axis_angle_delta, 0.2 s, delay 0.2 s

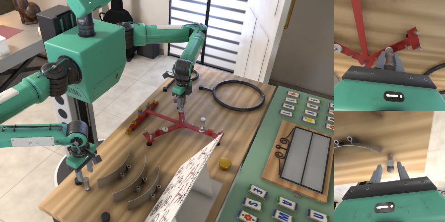R 355 -438 88, 0 0 -100, 0 -100 0, 44. L 475 146 91, 0 0 -100, 11 99 0, 24. Base. Camera 968 -973 1006, -36 70 -62, 88 48 3

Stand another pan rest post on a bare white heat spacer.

right position: 0.0 0.0 0.0
left position: 0.0 0.0 -0.8; gripper: 0.0
base: 0.0 0.0 0.0
